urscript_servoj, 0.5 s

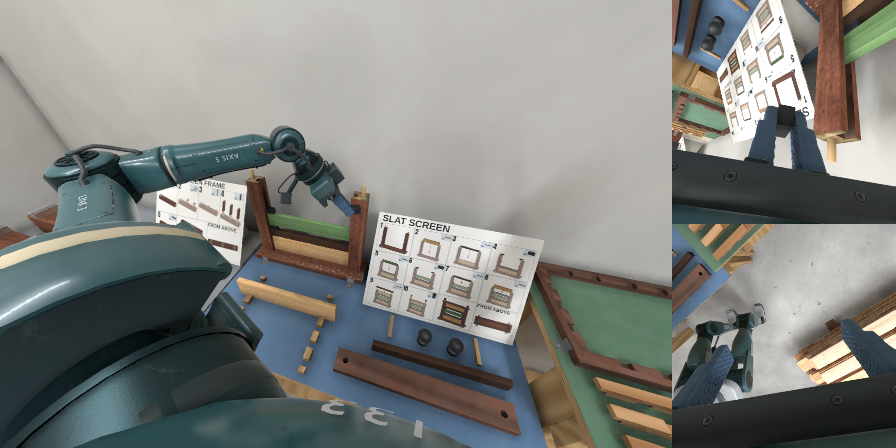R joints -2 119 26 91 -58 110 -166, 348 -443 545, 0 0 -100, 0 -100 0, 110. L joints 91 88 -87 114 -80 57 -14, 457 343 338, 47 -38 -80, 62 78 0, 15. Torso joints 447. Base. Head 42 38. Camera 94 58 647, 59 53 -61, 67 -75 0
servoj([-0.0434, 2.0810, 0.4622, 1.5852, -1.0179, 1.9206, -2.8934]) # right
rq_move(0) # right
servoj([1.5937, 1.5303, -1.5227, 1.9922, -1.3882, 1.0007, -0.2508]) # left
rq_move(220) # left
set_torso([0.447])
set_base([0.000, 0.000, 0.0000])
set_head([0.7280, 0.6604])

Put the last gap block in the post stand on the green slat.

servoj([1.6547, 1.3112, -1.5603, 1.4525, -1.0402, 1.2621, -0.9561]) # left
rq_move(255) # left
set_base([0.000, 0.000, 0.0001])
set_head([0.7258, 0.6600])
